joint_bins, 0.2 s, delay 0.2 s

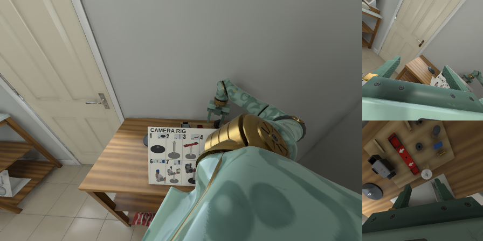R joints -55 51 70 100 -148 121 16, 147 -651 206, 5 2 -100, -99 -11 -5, 60. L joints -25 44 25 137 -86 44 -33, 370 249 344, 68 -73 -7, -64 -64 43, 110. Torso joints 457. Base. Head -63 38. Camera 71 -77 646, 36 -70 -62, -89 -46 0

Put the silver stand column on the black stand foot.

128 128 127 128 128 128 128 139 128 128 128 128 128 128 128 255 128 128 128 128 128 128
